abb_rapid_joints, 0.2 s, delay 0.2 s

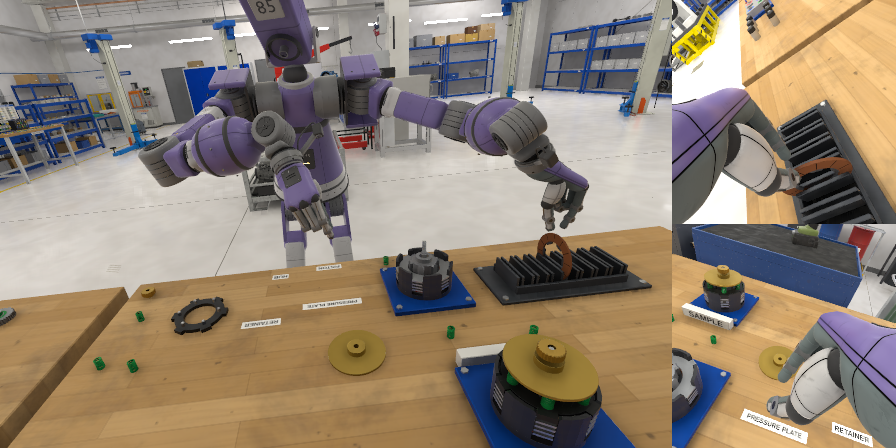R joints 92 27 -73 106 44 -74 84, 533 46 168, 0 37 -93, 100 0 0, 10, tips 15 29 124, 15 64 126, 6 44 74, -10 40 66. L joints 85 51 -53 67 31 -105 98, 547 502 130, 0 1 -100, 9 -100 0, 4, tips 15 -33 125, 15 -61 125, 6 -44 74, -10 -40 66. Torso joints 469. Base. Camera 1115 47 440, -91 2 -41, 7 99 -9
T_ROB_R: MoveAbsJ [92.4,26.6,-73.1,105.9,44.0,-73.9,83.6], vmax, fine, tool0;
T_ROB_R: g_MoveTo 9.5;
T_ROB_R: Set_thumb [15.1,29.2,124.4];
T_ROB_R: Set_index [15.4,63.6,125.6];
T_ROB_R: Set_middle [6.3,43.8,74.3];
T_ROB_R: Set_ring [-10.0,40.2,66.0];
T_ROB_L: MoveAbsJ [85.2,50.6,-53.4,67.3,31.4,-105.2,97.5], vmax, fine, tool0;
T_ROB_L: g_MoveTo 4.4;
T_ROB_L: Set_thumb [14.7,-32.8,124.8];
T_ROB_L: Set_index [15.5,-60.7,125.2];
T_ROB_L: Set_middle [6.4,-43.6,74.2];
T_ROB_L: Set_ring [-9.9,-40.2,65.6];
Set_torso [468.7];
Set_base [0.0,0.0,0.0];

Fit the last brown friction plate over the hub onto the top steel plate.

T_ROB_R: g_MoveTo 9.2;
T_ROB_R: Set_thumb [15.3,29.4,124.2];
T_ROB_R: Set_index [15.2,64.1,125.7];
T_ROB_R: Set_middle [6.2,43.9,74.7];
T_ROB_R: Set_ring [-10.3,40.2,66.6];
T_ROB_L: MoveAbsJ [82.6,49.8,-53.3,66.1,30.9,-102.6,98.7], vmax, fine, tool0;
T_ROB_L: Set_thumb [14.6,-32.9,124.8];
T_ROB_L: Set_index [15.0,-61.1,125.6];
T_ROB_L: Set_middle [6.4,-43.5,73.9];
T_ROB_L: Set_ring [-10.4,-40.5,65.2];
Set_base [0.0,0.2,0.0];
